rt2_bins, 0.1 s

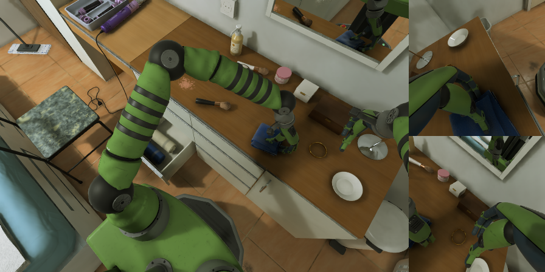R 645 -188 927, -17 -2 -99, 97 16 -17, 44, tips 15 11 146, 23 70 144, 6 70 143. L 599 -21 727, -5 25 -97, -18 95 25, 51, tips 15 -8 147, 23 -73 143, 6 -74 144. Camera 168 -55 1536, 30 31 -90, 67 -75 -4

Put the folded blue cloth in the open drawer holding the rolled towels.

0 128 128 128 128 128 128 159 128 128 128 128 128 128 128 128 128 128 128 128 128 128 128 177 128 129 128 128 128 128 128 128 128
